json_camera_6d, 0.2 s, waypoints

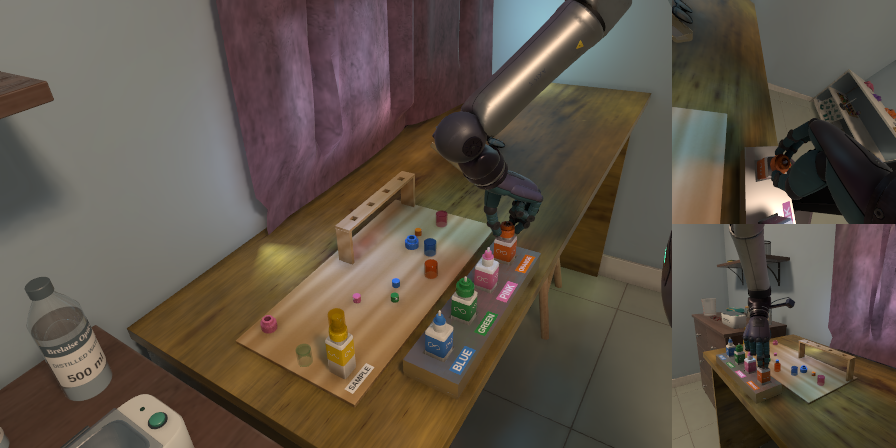R 309 5 925, 9 84 54, 94 -26 24, 20, tips 15 27 124, 24 62 126, 6 63 125, -10 43 56, -22 42 51. Base. Camera 635, -9 -84 -54
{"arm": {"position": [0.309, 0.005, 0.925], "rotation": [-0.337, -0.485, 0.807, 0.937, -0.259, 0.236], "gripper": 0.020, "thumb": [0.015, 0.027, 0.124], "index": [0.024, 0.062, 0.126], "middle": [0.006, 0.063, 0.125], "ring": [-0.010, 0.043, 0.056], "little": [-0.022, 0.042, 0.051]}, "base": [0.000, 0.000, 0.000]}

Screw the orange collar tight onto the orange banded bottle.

{"arm": {"position": [0.308, 0.007, 0.925], "rotation": [0.244, -0.545, 0.802, 0.965, 0.053, -0.257], "gripper": 0.005, "thumb": [0.017, 0.041, 0.120], "index": [0.022, 0.053, 0.123], "middle": [0.006, 0.058, 0.123], "ring": [-0.011, 0.042, 0.056], "little": [-0.022, 0.042, 0.050]}, "base": [0.000, 0.000, 0.000]}
